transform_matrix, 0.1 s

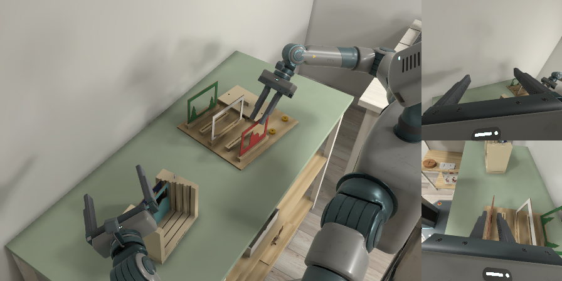R 534 -231 159, 10 67 -74, 99 -15 0, 30. L 570 436 408, 77 -63 -12, -54 -74 41, 128. Base. Camera 32 896 1223, 38 -61 -70, -83 -55 4
right matrix: 0.111 0.989 0.099 0.534 0.731 -0.148 0.666 -0.231 0.674 -0.002 -0.739 0.159; gripper: 0.030
left matrix: 0.339 -0.538 0.772 0.570 0.252 -0.739 -0.625 0.436 0.906 0.407 -0.115 0.408; gripper: 0.128
base: 0.000 0.000 0.000

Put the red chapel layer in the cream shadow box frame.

right matrix: 0.110 0.989 0.100 0.534 0.731 -0.149 0.666 -0.231 0.673 0.000 -0.740 0.148
left matrix: 0.339 -0.538 0.772 0.569 0.252 -0.739 -0.625 0.436 0.906 0.406 -0.115 0.408
